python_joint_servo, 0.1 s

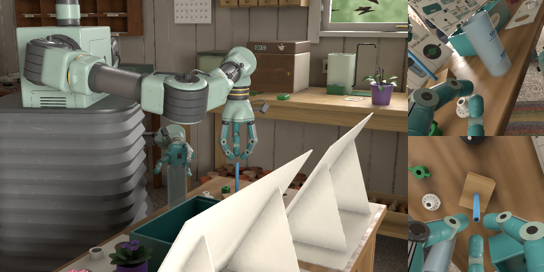R joints 78 23 -76 98 -144 126 -66, 493 -76 164, 0 0 -100, 8 -100 0, 20, tips 0 -18 146, 16 9 147, -16 9 147. L joints -8 32 -19 120 -101 56 -172, 332 43 77, 25 -95 -18, -97 -26 0, 55, tips 0 82 146, 10 -6 147, -10 -6 147. Torso joints 354. Base. Camera 506 -1334 515, -8 97 -23, 100 8 0
right.servo_j([1.364, 0.398, -1.320, 1.716, -2.512, 2.194, -1.150])
right.gripper.move(0.020)
right.move_thumb(0.000, -0.018, 0.146)
right.move_index(0.016, 0.009, 0.147)
right.move_middle(-0.016, 0.009, 0.147)
left.servo_j([-0.139, 0.551, -0.340, 2.102, -1.767, 0.977, -3.007])
left.gripper.move(0.055)
left.move_thumb(0.000, 0.082, 0.146)
left.move_index(0.010, -0.006, 0.147)
left.move_middle(-0.010, -0.006, 0.147)
torso.move(0.354)
base.move(0.000, 0.000, 0.000)

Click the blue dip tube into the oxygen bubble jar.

right.servo_j([1.330, 0.396, -1.331, 1.706, -2.528, 2.159, -1.141])
right.move_index(0.015, 0.009, 0.147)
right.move_middle(-0.015, 0.009, 0.147)
left.move_index(0.010, -0.006, 0.146)
left.move_middle(-0.011, -0.006, 0.147)
